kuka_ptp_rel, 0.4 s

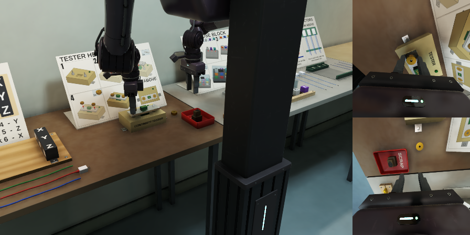R joints 30 35 -48 78 -75 -43 18, 446 -214 117, 0 0 -100, 100 0 0, 38. L joints 19 0 -26 61 -36 -76 120, 481 47 81, -1 0 -100, 87 -50 0, 33. Torso joints 943. Base. Camera -576 530 602, 75 -49 -44, -55 -84 -1

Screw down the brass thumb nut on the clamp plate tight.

L: PTP_REL {A1 0.12, A2 0.39, A3 -0.66, A4 0.07, A5 -0.39, A6 0.59, A7 -0.85}
L: GRIP(18.1)
